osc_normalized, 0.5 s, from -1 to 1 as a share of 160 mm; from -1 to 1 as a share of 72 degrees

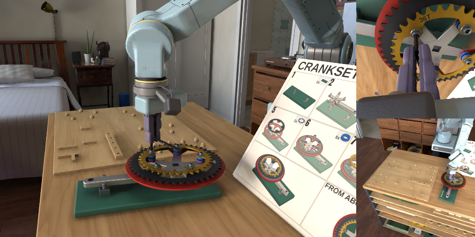R 664 154 944, 0 -1 -100, -94 -34 1, 4. Base. Camera 822 714 1156, -34 -89 -29, -93 35 1

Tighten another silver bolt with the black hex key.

[0.024, -0.015, 0.002, 0.001, 0.000, -0.737, 1.00, 0.000, 0.000, 0.000]
